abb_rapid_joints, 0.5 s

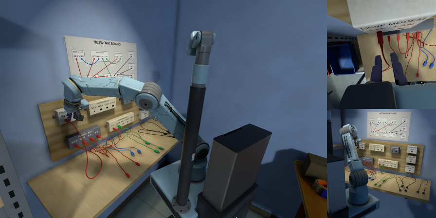R joints -80 38 -39 62 -7 74 2, 417 548 1162, 38 20 -90, 44 -90 -1, 19. Torso joints 506. Base. Camera -395 556 1496, 76 -54 -36, -56 -83 6
MoveAbsJ [-80.2,37.8,-38.9,62.5,-6.9,74.1,2.1], vmax, fine, tool0;
g_MoveTo 18.7;
Set_torso [505.8];
Set_base [0.0,0.0,0.0];

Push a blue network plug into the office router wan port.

MoveAbsJ [-72.9,19.8,-23.4,92.5,2.9,52.4,-31.1], vmax, fine, tool0;
g_MoveTo 22.7;
